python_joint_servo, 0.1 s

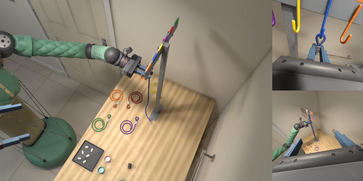R joints 84 39 -32 113 -97 77 16, 712 -120 1742, 58 73 -36, 80 -60 6, 110. L joints 51 39 -20 106 -156 61 27, 958 365 1497, 99 -5 -15, -5 -100 0, 15. Torso joints 889. Camera 1164 -190 2390, -22 44 -87, 91 42 -2
right.servo_j([1.467, 0.680, -0.551, 1.978, -1.692, 1.350, 0.271])
right.gripper.move(0.110)
left.servo_j([0.891, 0.673, -0.354, 1.847, -2.723, 1.072, 0.479])
left.gripper.move(0.015)
torso.move(0.889)

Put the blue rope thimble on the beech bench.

right.servo_j([1.467, 0.680, -0.550, 1.979, -1.692, 1.351, 0.272])
left.servo_j([0.934, 0.684, -0.369, 1.841, -2.655, 1.174, 0.464])
left.gripper.move(0.000)
